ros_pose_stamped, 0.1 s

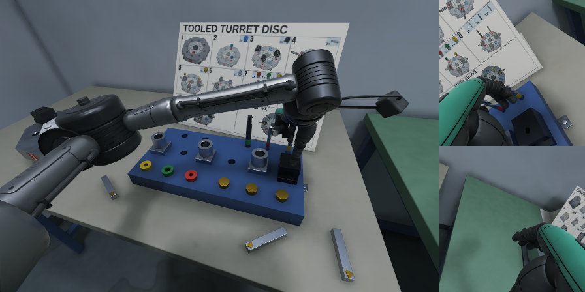R 372 -402 306, 0 1 -100, 90 -43 0, 96, tips 15 -12 123, 21 106 124, 4 106 125, -13 107 122, -28 104 102. L 515 -34 86, -1 1 -100, -100 1 1, 64, tips 15 -7 125, 24 -86 126, 6 -86 126, -10 -41 66, -22 -39 60. Base. Head 17 32. Camera 155 25 381, 72 25 -65, 29 -96 -5
right_pose: {position: {x: 0.3724, y: -0.4017, z: 0.3062}, orientation: {x: -0.845, y: -0.536, z: -0.001, w: 0.004}}
right_gripper: {position: 0.0960}
right_thumb: {thumb_x: 0.0149, thumb_y: -0.0120, thumb_z: 0.1231}
right_index: {index_x: 0.0211, index_y: 0.1056, index_z: 0.1242}
right_middle: {middle_x: 0.0040, middle_y: 0.1063, middle_z: 0.1253}
right_ring: {ring_x: -0.0125, ring_y: 0.1067, ring_z: 0.1216}
right_little: {little_x: -0.0281, little_y: 0.1044, little_z: 0.1022}
left_pose: {position: {x: 0.5153, y: -0.0343, z: 0.0859}, orientation: {x: -0.703, y: 0.711, z: 0.006, w: 0.000}}
left_gripper: {position: 0.0642}
left_thumb: {thumb_x: 0.0146, thumb_y: -0.0069, thumb_z: 0.1246}
left_index: {index_x: 0.0240, index_y: -0.0859, index_z: 0.1258}
left_middle: {middle_x: 0.0062, middle_y: -0.0864, middle_z: 0.1257}
left_ring: {ring_x: -0.0098, ring_y: -0.0406, ring_z: 0.0658}
left_little: {little_x: -0.0216, little_y: -0.0393, little_z: 0.0596}
base: {forward: 0.0000, left: 0.0000, turn_left: 0.000}
head: {pan: 0.300, tilt: 0.555}

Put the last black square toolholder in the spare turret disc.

right_pose: {position: {x: 0.3721, y: -0.4009, z: 0.3067}, orientation: {x: -0.844, y: -0.536, z: -0.001, w: 0.003}}
left_pose: {position: {x: 0.5162, y: -0.0358, z: 0.0725}, orientation: {x: -0.704, y: 0.710, z: 0.002, w: -0.001}}
left_gripper: {position: 0.0645}
left_thumb: {thumb_x: 0.0148, thumb_y: -0.0065, thumb_z: 0.1246}
left_index: {index_x: 0.0240, index_y: -0.0860, index_z: 0.1258}
left_middle: {middle_x: 0.0061, middle_y: -0.0865, middle_z: 0.1257}
left_ring: {ring_x: -0.0098, ring_y: -0.0406, ring_z: 0.0660}
left_little: {little_x: -0.0214, little_y: -0.0393, little_z: 0.0596}
base: {forward: 0.0000, left: -0.0001, turn_left: 0.000}
